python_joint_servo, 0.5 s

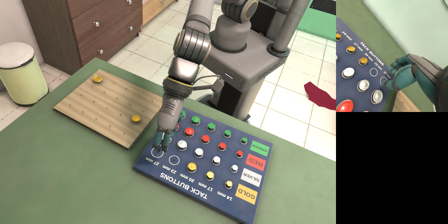R joints 1 43 37 72 -41 35 23, 615 242 67, 4 2 -100, 92 38 4, 30, tips 13 18 104, 20 61 105, 5 61 105. Torso joints 449. Base. Camera 863 470 553, -48 -45 -75, -74 66 7
arm.servo_j([0.014, 0.757, 0.651, 1.251, -0.713, 0.619, 0.405])
arm.gripper.move(0.030)
arm.move_thumb(0.013, 0.018, 0.104)
arm.move_index(0.020, 0.061, 0.105)
arm.move_middle(0.005, 0.061, 0.105)
torso.move(0.449)
base.move(0.000, 0.000, 0.000)

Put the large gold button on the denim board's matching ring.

arm.servo_j([0.265, 0.607, 0.641, 1.495, -0.625, 0.507, 0.362])
